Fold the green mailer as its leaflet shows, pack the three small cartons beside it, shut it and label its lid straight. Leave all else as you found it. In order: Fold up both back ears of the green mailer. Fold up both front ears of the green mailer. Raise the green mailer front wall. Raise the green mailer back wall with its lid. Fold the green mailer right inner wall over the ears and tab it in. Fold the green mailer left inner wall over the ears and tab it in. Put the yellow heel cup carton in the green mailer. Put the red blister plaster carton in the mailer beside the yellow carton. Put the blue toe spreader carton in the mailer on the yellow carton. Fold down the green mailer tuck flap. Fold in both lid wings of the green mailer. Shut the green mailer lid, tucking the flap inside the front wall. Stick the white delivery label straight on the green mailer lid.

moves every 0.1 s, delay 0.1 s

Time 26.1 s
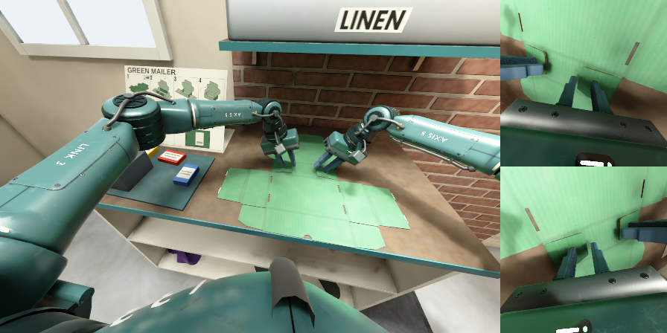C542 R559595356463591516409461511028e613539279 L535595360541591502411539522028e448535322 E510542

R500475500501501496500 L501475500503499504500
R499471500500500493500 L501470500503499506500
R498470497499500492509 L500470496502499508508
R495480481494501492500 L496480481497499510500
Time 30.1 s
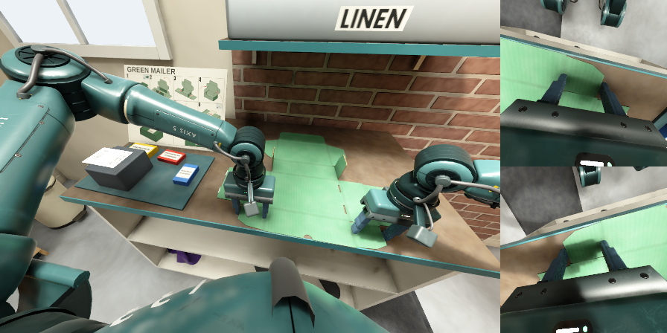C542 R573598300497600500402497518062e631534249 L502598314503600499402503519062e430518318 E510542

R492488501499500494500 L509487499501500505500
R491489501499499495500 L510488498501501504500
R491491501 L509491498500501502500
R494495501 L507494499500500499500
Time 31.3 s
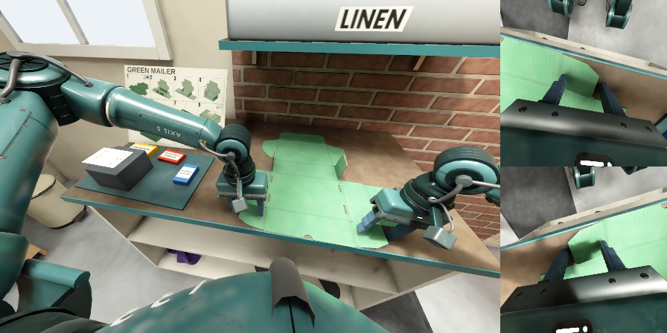C542 R575599300486599502403486518060e633536242 L500599314514599498403514519060e421521316 E510542

R492498502501500503500 L507498499499500496500
R494495501501500505495 L506495499499500495494
R496487501502500509500 L505488499499500492500
R495481501503500513486 L506481498498500487483
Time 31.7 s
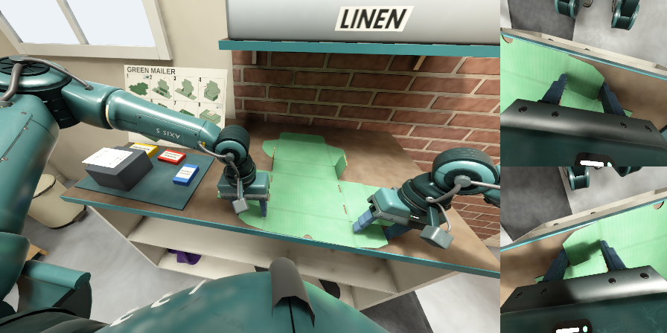C542 R573598300481598503403481518057e634536240 L502597314518598496404519519058e418522316 E510542

R492478502504500516500 L509478498497500484500
R488479502504500517485 L513479498496500482485
R487482503503500516500 L514482498496500483500
R485484503502500514492 L515484497497500486492
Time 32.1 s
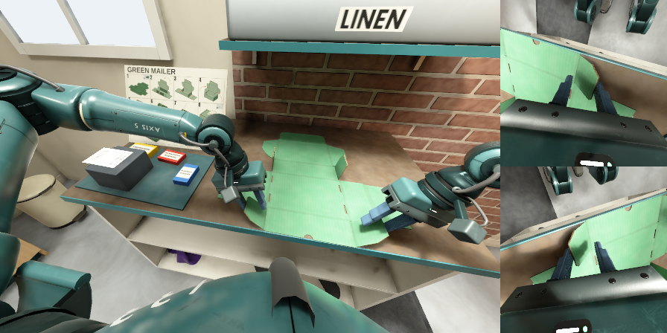C542 R570589301461592507410460516035e635537233 L505589313539592492410540518035e409525312 E510542

R481490504 L519491496e506498503
R477497504500500500500 L523497496500500500500
R474503505499500496500e495493528 L526503496501500504500
R474508505499500496500e494493529 L526508495501500504500
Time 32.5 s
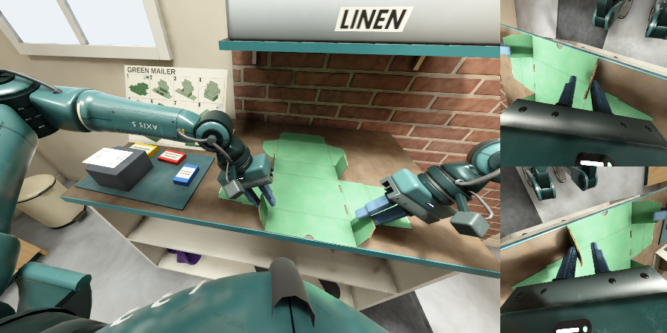C542 R562586302454588508413453515028e634536240 L513585312546588491413547517028e416523315 E510542

R476513505500500496500 L525513495501500504500
R478517504500500497500 L522517495501500503500
R483520503499500498500 L517520497501500502500
R488520502499500498500 L512520498501500502500
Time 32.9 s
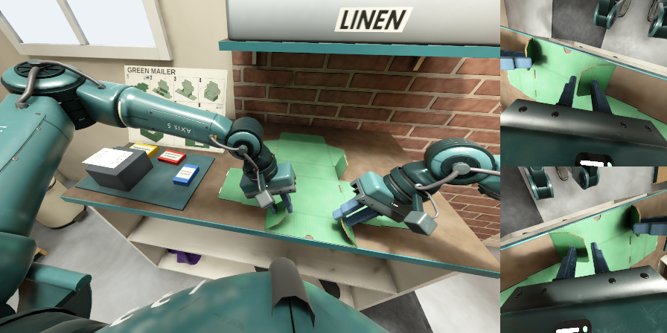C542 R553591304458591508411458516028e632535248 L522590310541591492411542518028e427523319 E510542

R494515501 L506515499
R497507500 L502507499
R499497500500500499500 L500497500500500501500
R500490500500500498500 L500490500500500502500
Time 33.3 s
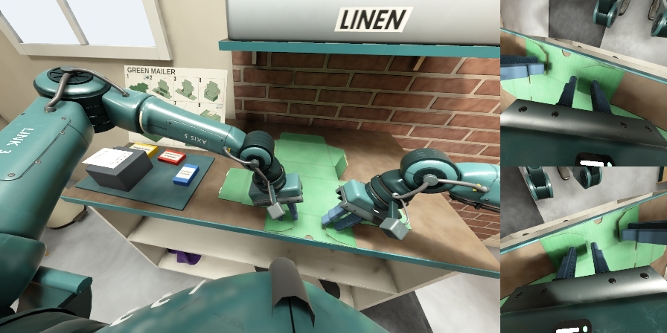C542 R550597304460591507410459516028e630536253 L526596309540592493410540518028e432525320 E510542

R500481500500500497500 L500481500500500503500
R500475500499500496500 L501475500501500504500
R499470500498500494500 L501471500501500506500
R499471500498500492500e493480512 L501471500501500507500
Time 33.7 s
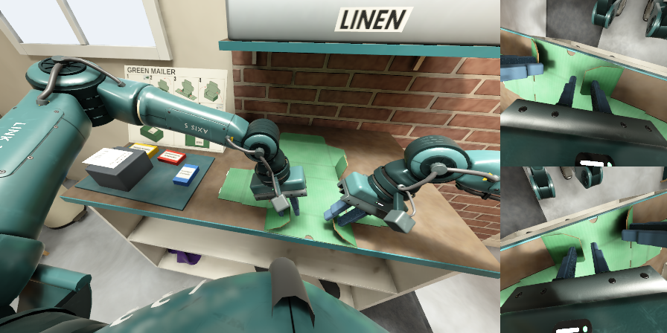C542 R550588304465594506408465517028e629532255 L526588309535594493408535518028e434519319 E510542

R499481500 L500480500501500505500
R500493500
L500500500500500501500
hold
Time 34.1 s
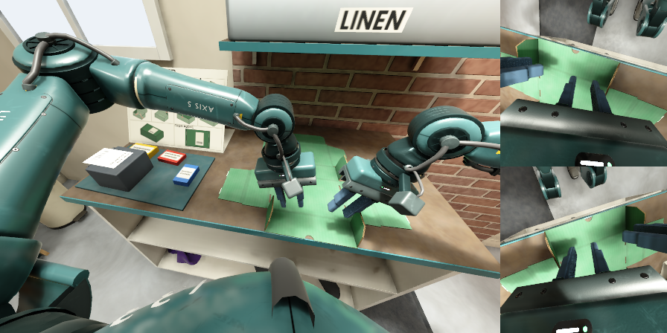C542 R549582304471596505406471517028e627528257 L526581309529596494406529519028e436516318 E510542

hold
hold
hold
hold
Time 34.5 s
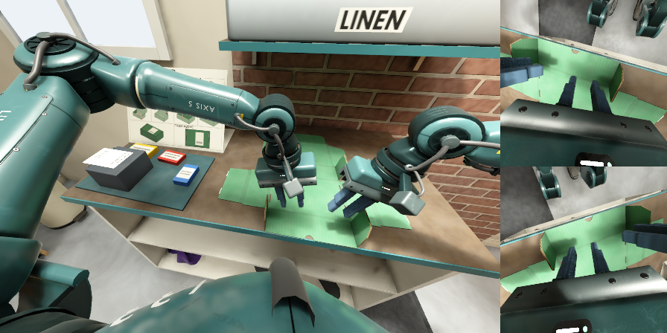C542 R549582304471596505406471517028e627528257 L526581309528596494406529519028e436516318 E510542

hold
R503500495500499498497
R507500490499499496492 L501501501499497500509
R511500485499500494500 L506503506493483499500e503500500
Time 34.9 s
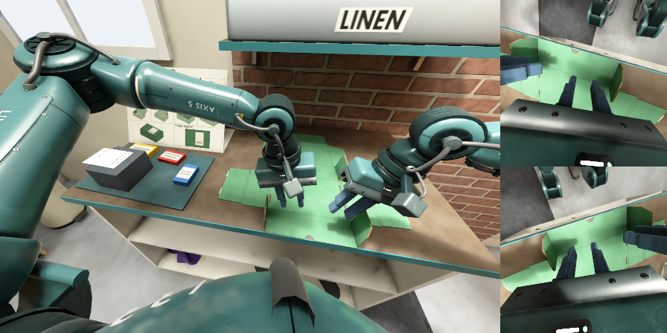C542 R551582302473596504405473516028e628528256 L526581309529596494406529517032e436516318 E510542

R514501482499500493486 L512505512486467499514
R515501480499499492500 L515505515482459499500
R515501479498499492484 L516505515482458499509
R514503479498500492500 L516506515482458499500
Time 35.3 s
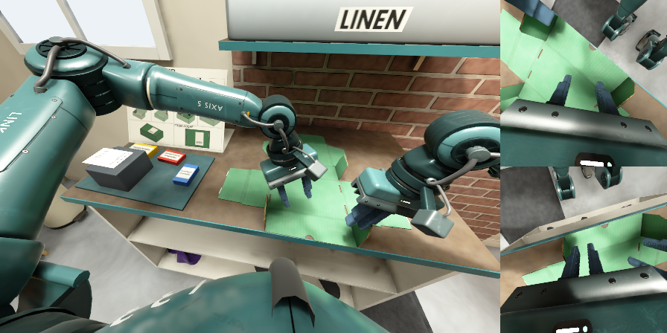C542 R556582296483598503403482516012e629528253 L531583314534594489410529468050e438517319 E510542

R513506481498500494500 L516506516482458499510e507501501
R511509484499500496500 L516506517482457498500
R509512486499500497493 L516507518482458498515
R506513489 L519514520484462499500
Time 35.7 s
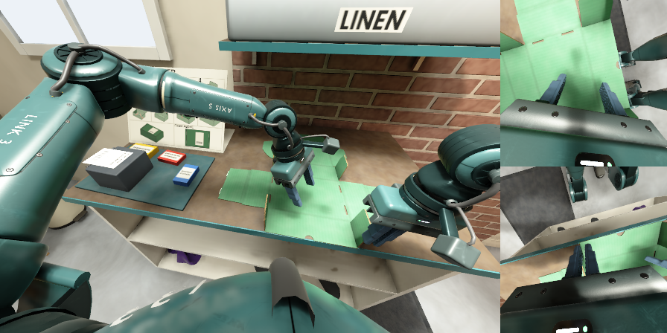C542 R562585287491600501402491517000e631529247 L538586322544589488453512413073e442519320 E510542

R505513493 L521522523487469499512
R504514496499500500500 L518529520492481500500
R503515500498500500500 L512530515
R501513504498500500500 L507524508
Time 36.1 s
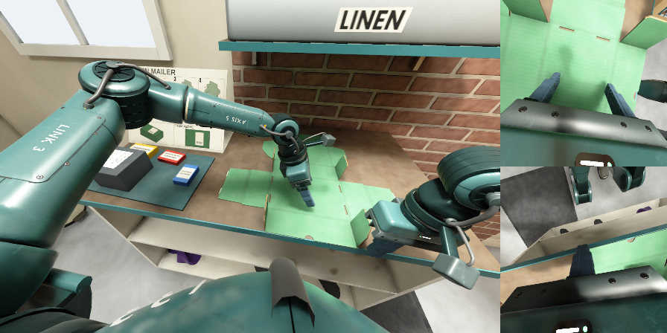C542 R563591286491600500402491517000e632532245 L546597330547588490481499402085e449526321 E510542

R500511506498500500500 L504516502
R500506508 L503513499
R502502511e499497505 L503514499
R503498512501500501500e498496503 L503515499
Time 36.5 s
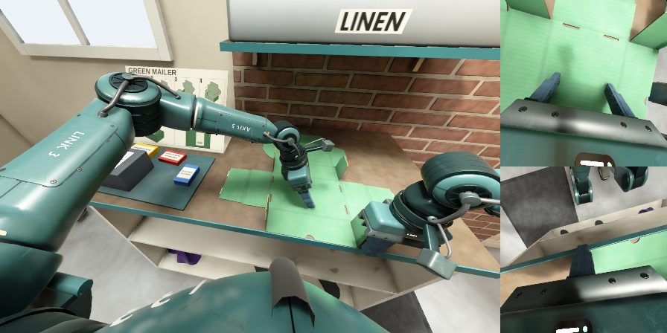C542 R564594289491600498402492517000e632532249 L547599331548587491481500402084e451528322 E510542

R503495511
R502490511501500500500
R503486513
R503484516499500500500
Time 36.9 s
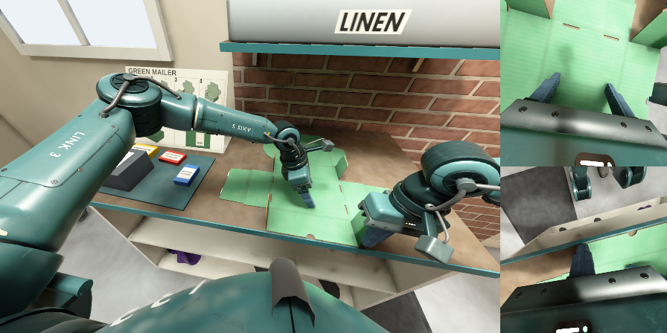C542 R564591292491600499402491517000e631531249 L547599331548587491481500402084e451528322 E510542

R504484519497500501500 L502515497
R504486522496500501500
R505488525496500501500
R505492527497500501500
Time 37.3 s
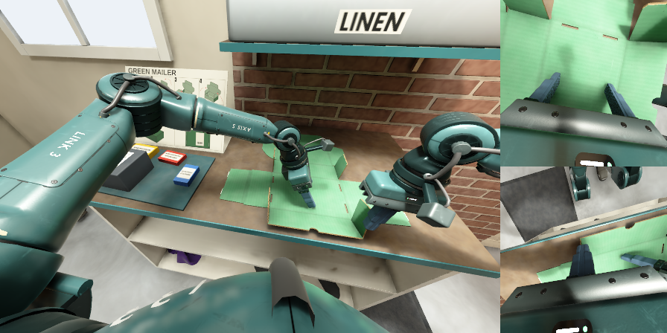C542 R566584300491599493402492517000e629528255 L547599332548587492482501402084e451528322 E510542

R506496529498500501500
R506502530499500501500e492496515
R506507529498500501500
R505511526
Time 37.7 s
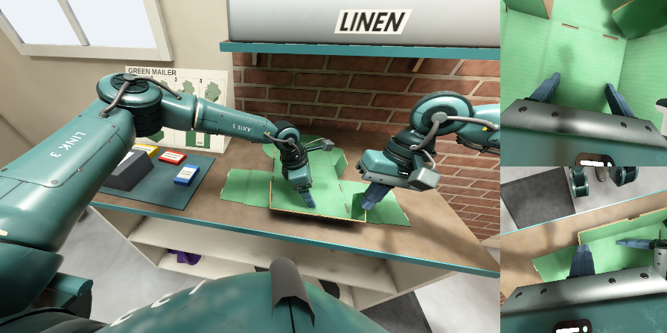C542 R567581310490599490402491517000e627527260 L547599332548587492482501402084e451528322 E510542

R505512522498500500500
R505499516499500500500
R508485514502500500500
R519486527510500499500
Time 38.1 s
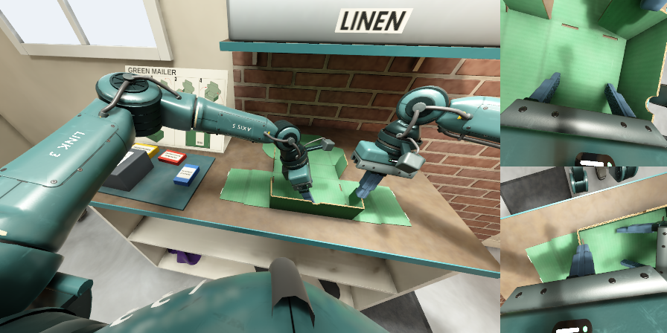C542 R569580318490599490402492517000e623526265 L547598331548587492482500402084e451528322 E510542

R530500542516500498500
R533513554515501497500e498503504
R529519560511501498500
R521523562506500499500
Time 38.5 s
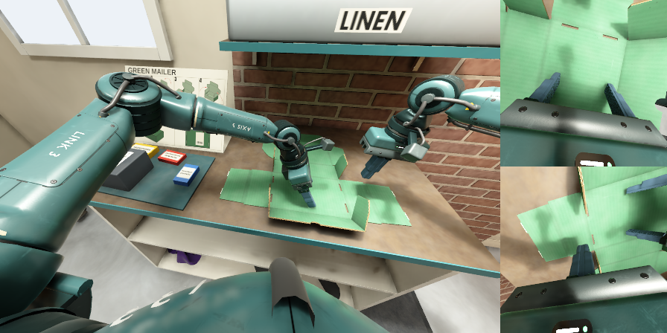C542 R580581335493599507402491516000e624526265 L547598331548587492482500402084e451528322 E510542

R516527561
R509527559500500500500
R502525555498500500500
R486517540496500501500
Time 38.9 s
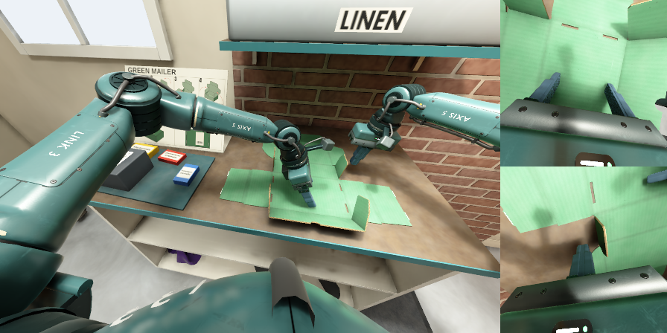C542 R585592362493599509402491516000e608533284 L547598331548587492482500402084e451528322 E510542

R473509523494500501500
R476504507495500501500
R489502496497500500500
R499499492501500500500
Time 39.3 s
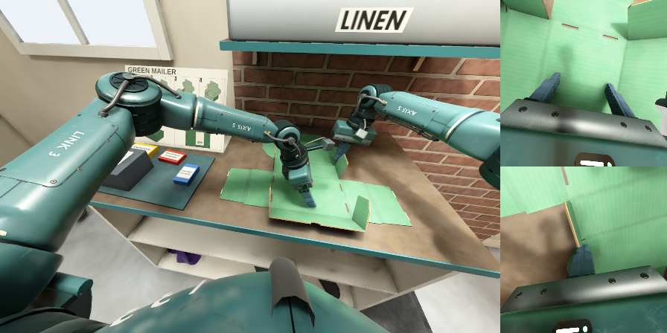C542 R577594367492600502402491517000e598535292 L547598331549587492482500402084e451528322 E510542

R500495491505500499500
R498490488509500498500
R497486486511500498500
R497485484511500498500e527485474
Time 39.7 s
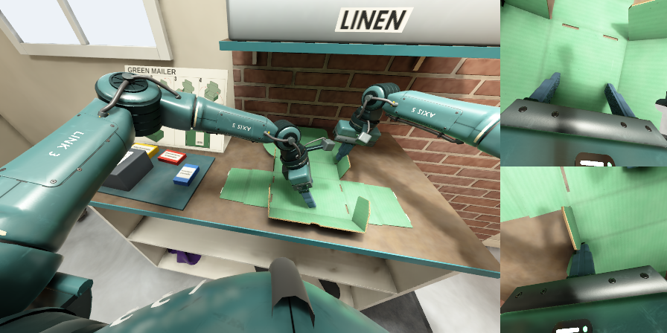C542 R576589363495599515402492516000e608531284 L547598331548587491481500402084e451528322 E510542

R497486481510500499500
R496488478509500499500
R496491477508500499500
R496495476506500499500
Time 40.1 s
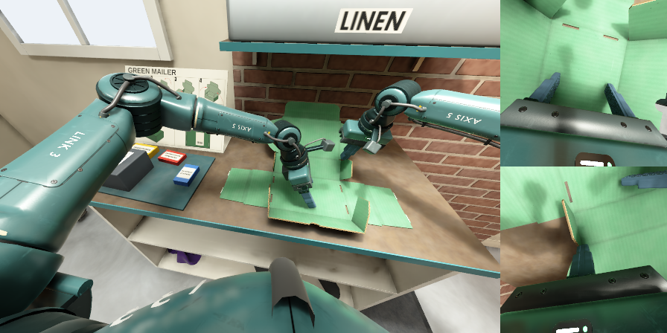C542 R575584356497595529401492514000e615528276 L547599331548587491481500402084e451528322 E510542

R496498475504500500500
R496503476501500500500
R497506477
R497510479
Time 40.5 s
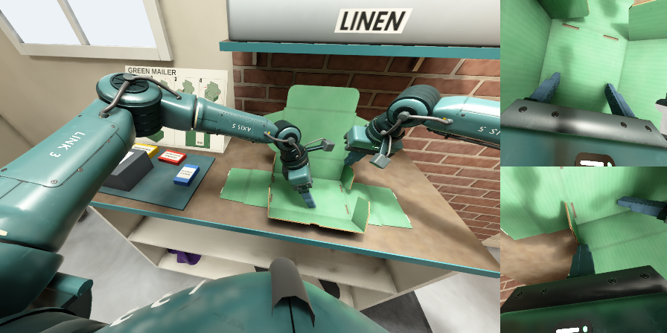C542 R573582347497593536401492514000e622527268 L547599331548587491481500402084e451528322 E510542

R498513482
R499512488
hold
R501508498498500500500
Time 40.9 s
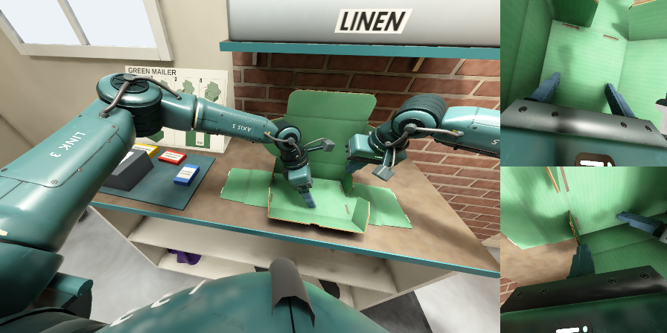C542 R572584341497593537401492514000e624528264 L547599331548587491481500402084e451528322 E510542

hold
L500513498
L499501498
L495486498500500502503e497486498
L483475492502500507500e493468494
L471471486505500512505
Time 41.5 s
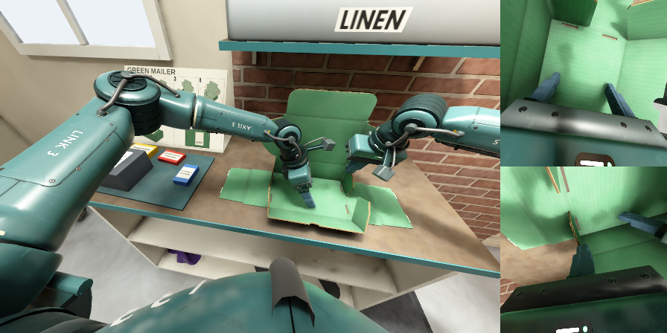C542 R572583341497593536401492513000e624527264 L546595330547588491481500402087e449522320 E510542

L463475481506499516500
L460478480507499517500
L459481481507500518500
L458486484506500519500
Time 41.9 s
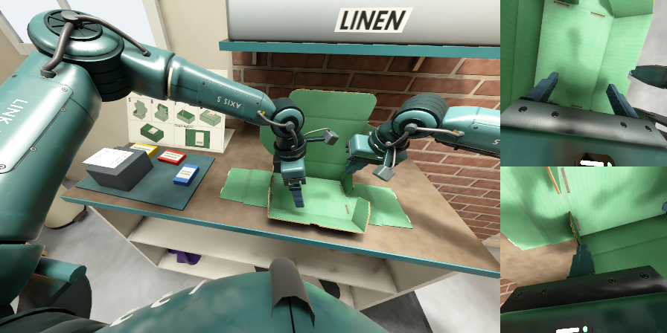C542 R572584341497593536401492513000e624528264 L530585322526596500481505402091e446504314 E510542

L459494491504499518500
L463500497503499515503
L476504507502499510500
L492504515500500505500
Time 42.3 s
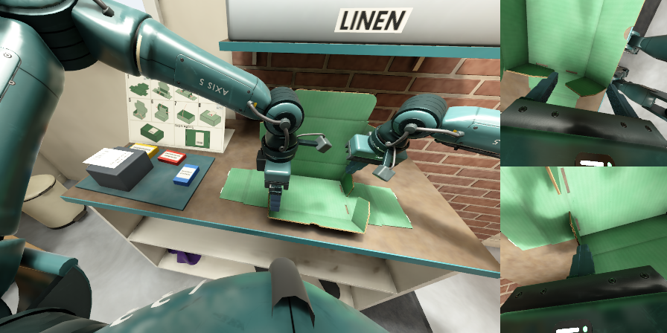C542 R572584341497593536401492513000e624528264 L514583319504600507481507402095e444498311 E510542

L502502520e505504502
L505498521e505504502
L505498523501500500500
L505501523
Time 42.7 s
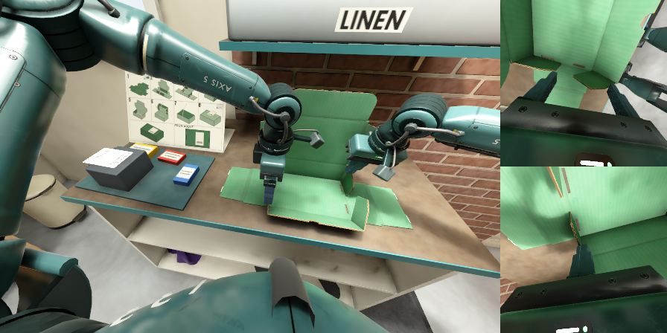C542 R572583341497593536401492514000e624527264 L515582327501600506481506402095e445500312 E510542

L504505523500500500500
L504509522499500500497
L502514517498500501497
L501517510497500501494
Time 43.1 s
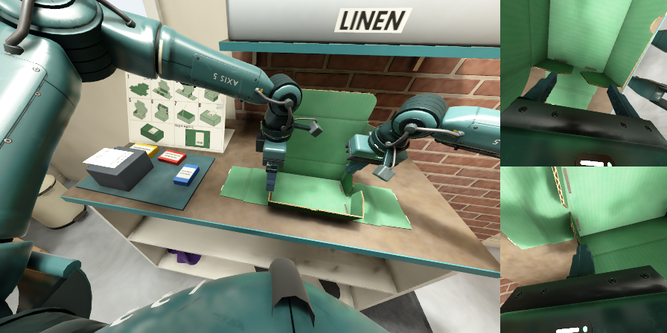C542 R572584341497593536401492514000e624528264 L516581334501600504481504402093e447503314 E510542

L500518504498500501500
L500518502500500501495
L500518500
R500505500 L500517500
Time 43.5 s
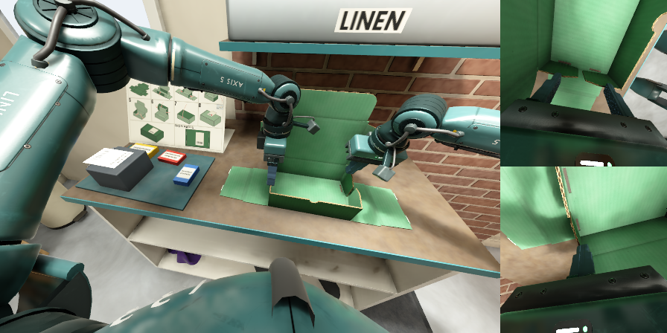C542 R572584341497593536401492514000e624528264 L517583338500600499482499402080e449507316 E510542

R500494500
R502481499498500500510
R514479491494500501508e503490491
R529488480488500502514e508494483
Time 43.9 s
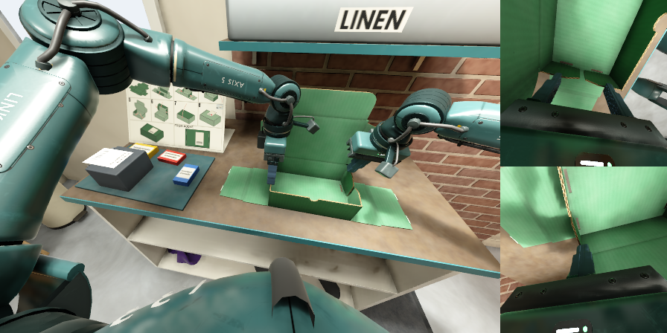C542 R573579340497594534401492514004e624525262 L517583338500600499482499402080e449507316 E510542

R540498472484500502500
R542504470482500501516
R544509472484500501500
R546515476486500500506
